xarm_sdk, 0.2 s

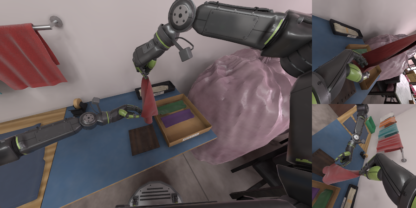R 483 22 1198, 36 6 -93, -20 98 -1, 0, tips 11 49 123, 22 45 124, 6 45 62, -10 43 56, -22 42 51. L 448 71 994, -18 -97 -19, -96 12 26, 21, tips 15 -29 125, 24 -65 125, 6 -65 125, -10 -40 66, -21 -39 60. Base. Head -3 46. Camera 104 -3 1424, 69 -4 -72, -5 -100 0
right.set_servo_cartesian([483.5, 21.7, 1198.3, -179.4, 21.5, -168.4])
right.set_gripper_position(0)
right.move_thumb(10.7, 48.7, 123.4)
right.move_index(22.2, 45.0, 123.9)
right.move_middle(6.4, 45.3, 62.3)
right.move_ring(-10.3, 43.2, 55.8)
right.move_little(-22.0, 41.9, 50.6)
left.set_servo_cartesian([448.5, 71.3, 994.4, 125.9, -71.3, -44.7])
left.set_gripper_position(182)
left.move_thumb(15.3, -29.2, 124.5)
left.move_index(23.8, -64.8, 125.4)
left.move_middle(6.3, -64.7, 125.4)
left.move_ring(-9.9, -40.2, 66.4)
left.move_little(-20.9, -39.4, 59.5)
base.move(0.0, 0.0, 0.0)
head.move(-2.9, 46.1)

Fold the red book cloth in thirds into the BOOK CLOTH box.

right.move_thumb(16.7, 59.8, 120.3)
right.move_index(19.5, 34.8, 119.7)
right.move_middle(6.5, 44.8, 62.6)
right.move_ring(-10.7, 43.6, 55.3)
right.move_little(-21.3, 41.1, 51.2)
left.set_servo_cartesian([445.8, 59.7, 991.4, 125.8, -71.3, -44.2])
left.set_gripper_position(179)
left.move_thumb(15.4, -29.3, 124.5)
left.move_index(23.8, -64.6, 125.5)
left.move_middle(6.3, -64.5, 125.4)
left.move_ring(-10.8, -40.2, 66.0)
left.move_little(-20.5, -39.4, 59.0)
base.move(-0.1, 0.2, 0.0)
head.move(-3.0, 46.1)
